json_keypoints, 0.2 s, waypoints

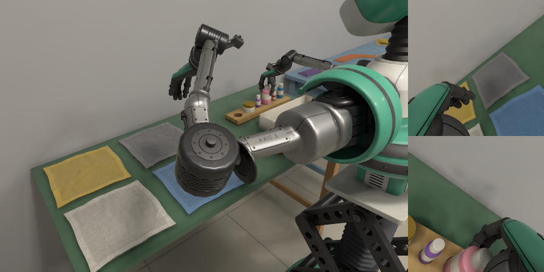R 689 -342 92, 1 0 -100, 100 -9 1, 39, tips 15 19 125, 24 73 125, 6 73 125, -10 43 56, -22 42 51. L 428 289 331, 0 0 -100, -100 0 0, 96, tips 15 12 123, 21 -106 124, 4 -106 125, -13 -107 122, -28 -104 102. Base. Camera -214 737 694, 68 -51 -53, -62 -79 -4
{"right": {"points": [687.4, -342.1, 212.0, 659.3, -339.1, 91.6, 718.5, -344.4, 92.4], "thumb": [15.4, 18.8, 124.5], "index": [23.6, 73.3, 125.5], "middle": [6.4, 73.0, 125.3], "ring": [-10.1, 42.8, 56.1], "little": [-21.8, 41.7, 51.0]}, "left": {"points": [427.6, 288.2, 450.7, 369.6, 288.8, 330.6, 485.6, 288.7, 330.7], "thumb": [15.1, 12.0, 123.1], "index": [21.1, -105.7, 124.2], "middle": [4.0, -106.2, 125.3], "ring": [-12.5, -106.9, 121.5], "little": [-28.1, -104.4, 102.2]}, "base": [0.0, 0.0, 0.000]}

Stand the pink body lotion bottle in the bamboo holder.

{"right": {"points": [686.6, -341.6, 209.6, 665.8, -339.4, 89.3, 710.5, -343.4, 89.9], "thumb": [17.3, 38.9, 120.4], "index": [22.4, 63.0, 123.4], "middle": [6.1, 63.0, 122.2], "ring": [-10.2, 43.0, 55.9], "little": [-21.4, 41.7, 51.0]}, "left": {"points": [427.1, 288.9, 451.3, 369.1, 288.8, 331.3, 485.1, 288.9, 331.2]}, "base": [-0.4, -0.3, 0.001]}
